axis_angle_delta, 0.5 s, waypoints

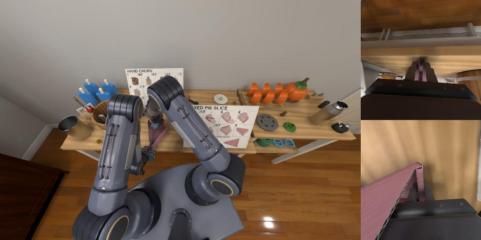R 513 -32 31, 15 -9 -98, 83 -54 18, 16. L 371 58 26, 60 -37 -71, 52 85 0, 24. Base. Camera 39 -23 781, 52 -18 -83, -33 -94 0

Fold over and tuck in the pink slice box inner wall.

right position: -0.1 0.0 -1.3; rotation: 0.54 0.84 -0.01 8.9; gripper: 1.5
left position: 0.2 -0.2 0.0; rotation: -0.51 -0.85 -0.15 0.4; gripper: 2.2
base: 0.0 0.0 0.0
